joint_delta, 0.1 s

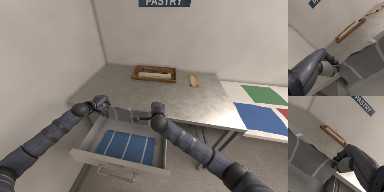R joints 44 11 -65 97 -10 -75 63, 596 47 933, 42 5 -91, 90 11 42, 0, tips 15 36 126, 22 51 126, 3 51 127, -13 48 122, -27 49 110. L joints 11 52 -16 106 28 -41 29, 596 350 932, 42 -3 -91, -90 7 -42, 0, tips 14 -39 125, 22 -51 126, 5 -52 126, -12 -47 122, -27 -48 109. Torso joints 729. Base. Head 11 40. Camera 134 17 1450, 75 15 -64, 20 -98 0

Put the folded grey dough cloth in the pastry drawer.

R500501500501501500500501t503534484i497480491m502490495r500499500l500501500 Lt505468485i497520491m500509496l500500500 B500500500 E500500
